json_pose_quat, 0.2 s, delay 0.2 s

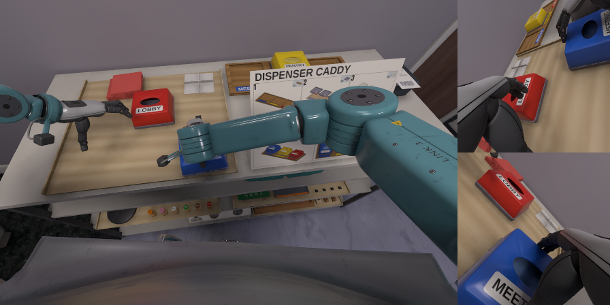R 436 104 77, 9 -3 -100, 97 22 8, 96, tips 15 -23 117, 22 114 119, 4 115 121. L 439 367 124, 0 0 -100, -84 55 0, 96, tips 13 27 114, 21 -122 114, 4 -122 115. Base. Camera 122 3 567, 51 2 -86, 4 -100 0
{"right": {"position": [0.436, 0.104, 0.077], "rotation": [0.043, 0.623, 0.781, 0.016], "gripper": 0.096, "thumb": [0.015, -0.023, 0.117], "index": [0.022, 0.114, 0.119], "middle": [0.004, 0.115, 0.121]}, "left": {"position": [0.439, 0.367, 0.124], "rotation": [0.000, -0.477, 0.879, 0.000], "gripper": 0.096, "thumb": [0.013, 0.027, 0.114], "index": [0.021, -0.122, 0.114], "middle": [0.004, -0.122, 0.115]}, "base": [0.000, 0.000, 0.000]}

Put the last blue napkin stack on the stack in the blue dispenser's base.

{"right": {"position": [0.437, 0.107, 0.073], "rotation": [0.023, 0.623, 0.782, -0.002], "thumb": [0.014, -0.020, 0.118], "index": [0.022, 0.108, 0.121], "middle": [0.004, 0.109, 0.123]}, "left": {"position": [0.439, 0.366, 0.124], "thumb": [0.015, 0.028, 0.114], "middle": [0.004, -0.122, 0.116]}}
